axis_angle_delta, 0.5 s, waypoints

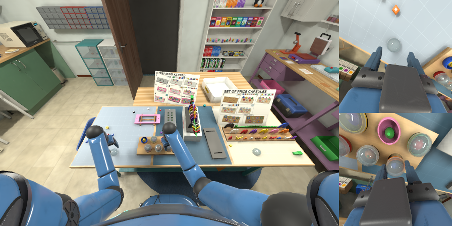R 451 1 887, 0 0 -100, 50 -86 0, 51. L 438 396 898, 7 4 -100, 44 -90 0, 72. Base. Head 0 49. Camera 109 0 1630, 66 0 -75, 0 -100 0

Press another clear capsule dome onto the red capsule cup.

right position: 0.0 -0.1 -1.4; gripper: 6.3
left position: 0.0 0.0 0.0
base: 0.0 0.0 0.0
head: -0.2 0.0
